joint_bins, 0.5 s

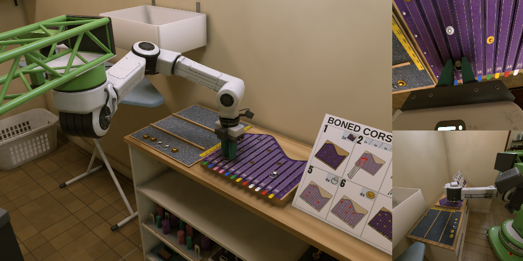R joints -9 99 106 100 -97 -73 115, 678 -298 59, 0 0 -100, -41 -91 1, 22. Torso joints 326. Base. Camera -361 -617 752, 81 34 -48, 38 -93 -3

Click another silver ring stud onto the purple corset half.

110 132 122 141 126 125 133 59 128 128 128 128
